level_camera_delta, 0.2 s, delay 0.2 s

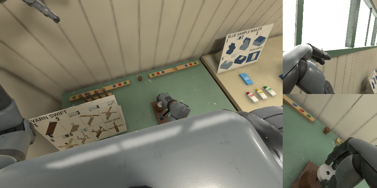R 128 684 261, -2 100 7, -32 -7 95, 32, tips 16 20 123, 26 69 125, 6 69 125, -14 63 121. L -224 153 366, 81 57 14, -14 43 -89, 96, tips 17 13 122, 29 -106 123, 6 -107 125, -18 -107 121. Base. Head -14 64. Camera 791, 0 90 44, 100 0 0

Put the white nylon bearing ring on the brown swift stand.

R499509499502500499485t502519496i499489497m500494498r500501500 L500500501 B500500500
